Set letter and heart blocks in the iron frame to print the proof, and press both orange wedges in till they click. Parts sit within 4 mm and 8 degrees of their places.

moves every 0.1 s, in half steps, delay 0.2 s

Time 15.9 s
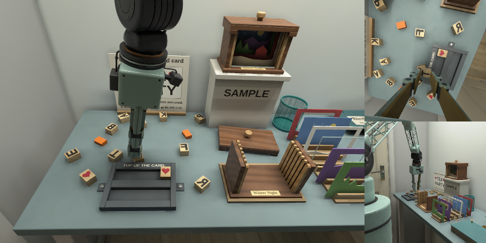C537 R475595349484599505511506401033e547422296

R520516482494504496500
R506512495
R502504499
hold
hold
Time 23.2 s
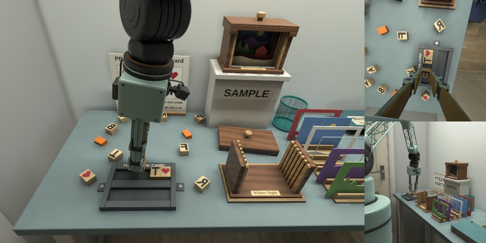C537 R477597341484599501500501400033e547421294

R500500500
hold
hold
hold
R500510500
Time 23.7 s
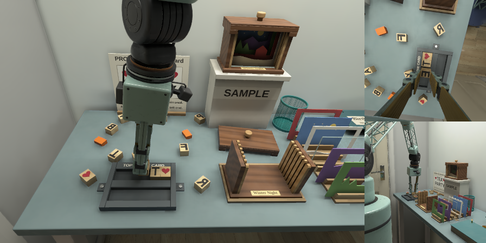C537 R479599341486599499503500400033e546421295

R500518500501498502500
R498528501
R501528502
R503524501
R504516500
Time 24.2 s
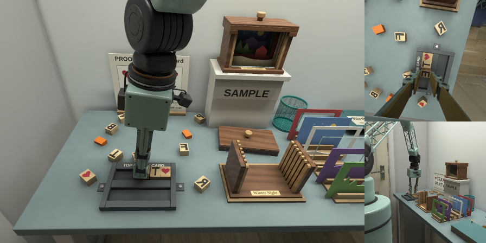C537 R479603341485599499504500400033e545424296

hold
hold
hold
R500502500500500500514
hold
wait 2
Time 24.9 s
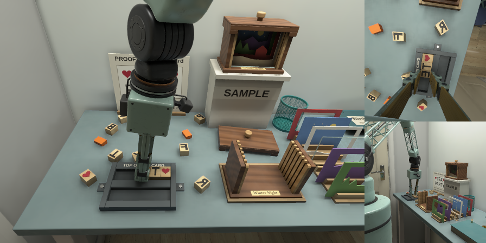C537 R479606341485599499504500400033e544426297

hold
hold
R500492500
R500480500
R498470519499496498500
R490468549500488496500
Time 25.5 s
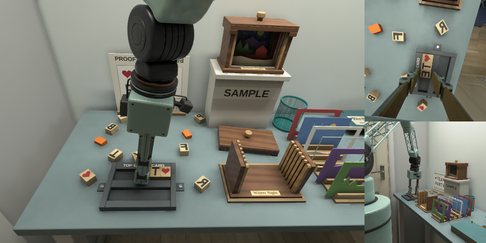C537 R479605341485599500504500400047e544426297

R483476581501480493500
R477488601501476493500
R474500614501474493500
R474504618504474494500
R474504618504474494500
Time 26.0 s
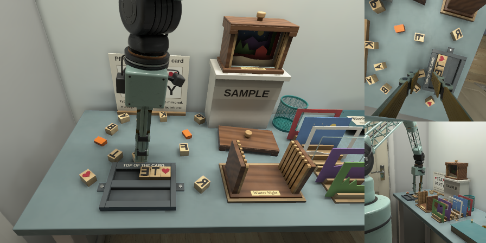C537 R476598356490599498517500401047e546430302

R473502617506474495500
R475508611506474495500
R478510599507476497500
R482516579508482498500
R490520549506490499500
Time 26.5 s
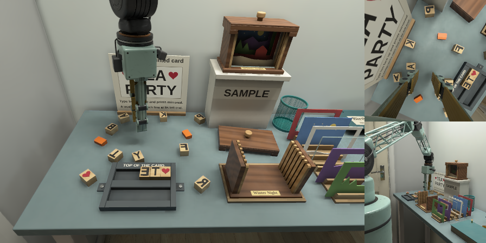C537 R470599386498600496541498409047e543454317

R493516523507494501500
hold
hold
hold
hold
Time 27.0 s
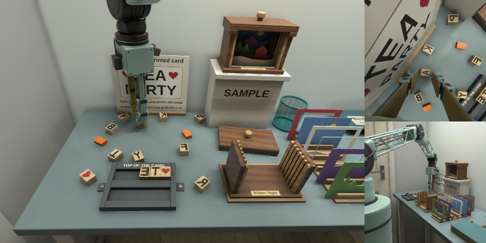C537 R467602398500600499550499413047e541468322

R500512500500502500500
R500522500
R500530500
R500524500
R501512502
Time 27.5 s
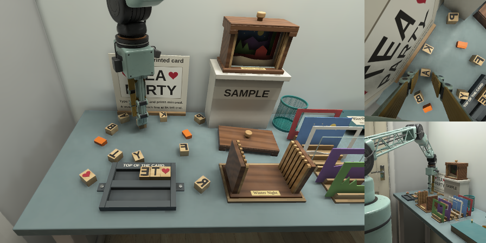C537 R467604398500600500549500413047e541468321

hold
R500498500
R497500499500500500460
R500502500499500498460
R500500500500500500460
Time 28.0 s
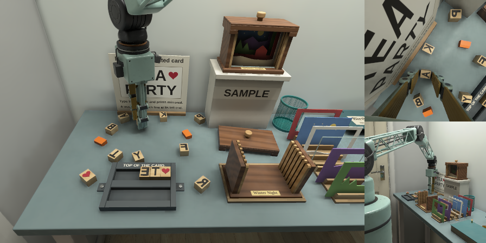C537 R467608398499600500549500413047e540470322

R500500500500500500460
R500500500500500500465
hold
hold
hold
